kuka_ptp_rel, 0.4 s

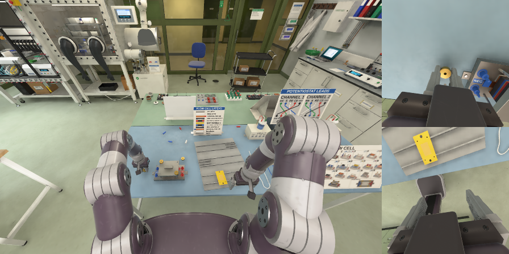R joints 18 5 35 127 1 12 -19, 289 -261 187, 1 0 -100, 0 -100 0, 94. L joints 18 52 32 73 0 24 -17, 468 319 33, 0 0 -100, 1 -100 0, 24. Torso joints 837. Base. Camera 26 0 868, 72 -1 -69, -1 -100 0

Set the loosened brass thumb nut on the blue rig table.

R: PTP_REL {A1 -0.08, A2 0.06, A3 -0.02, A4 -0.07, A5 -0.08, A6 0.05, A7 0.16}
L: PTP_REL {A1 -0.02, A2 2.94, A3 -0.06, A4 -2.03, A5 -0.03, A6 -0.82, A7 0.05}
L: GRIP(18.6)
